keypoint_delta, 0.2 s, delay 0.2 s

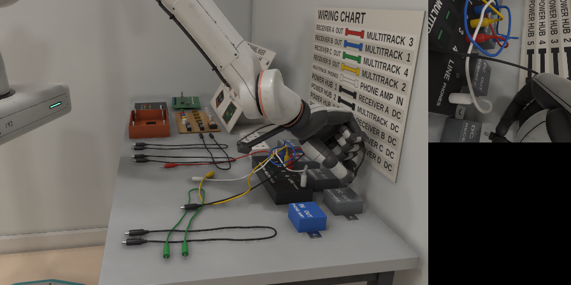R 299 356 766, 65 70 -29, 42 -2 91, 0, tips 24 54 155, 26 79 157, 9 64 88, -15 62 79, -32 59 72. Base. Camera 422, 0 34 94, 100 0 0

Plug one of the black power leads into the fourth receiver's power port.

R504500499499501500499501500t502508496i502492496m500500500r500499500l501501500 B500500500
